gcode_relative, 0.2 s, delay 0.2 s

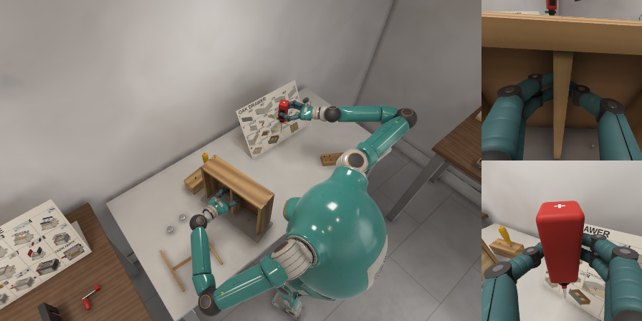R 469 -375 336, 93 26 -24, 27 -96 2, 35, tips 0 -26 144, 12 26 146, -12 26 146. L 426 72 204, -2 -98 -21, -100 2 0, 8, tips 0 11 145, 12 -14 146, -12 -13 145. Base. Camera -53 614 1403, 38 -46 -80, -79 -61 -2

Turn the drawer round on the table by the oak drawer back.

T1 G91 G1 X0.0 Y0.0 Z0.0 A0.0 B0.0 C0.0 S20.3
T2 G91 G1 X0.3 Y2.9 Z0.3 A0.0 B0.0 C0.0 S0.0
